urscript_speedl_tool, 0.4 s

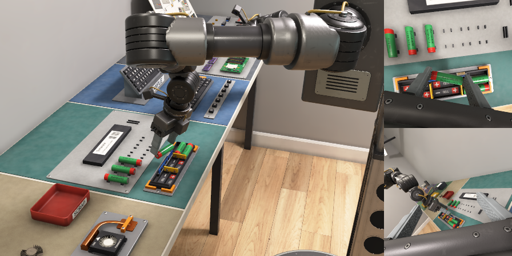R 82 489 1451, -78 7 -62, -55 39 74, 110. L -68 681 1160, -27 94 20, 60 0 80, 64. Camera 745, 1 48 88, 100 -2 0

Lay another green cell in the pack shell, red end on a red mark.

speedl(in_tool([0.000, 0.000, 0.000, 0.00, 0.00, 0.00]), a=5) # right
rq_move(0) # right
speedl(in_tool([-0.045, 0.001, -0.007, 0.21, 0.02, -0.63]), a=5) # left
rq_move(130) # left
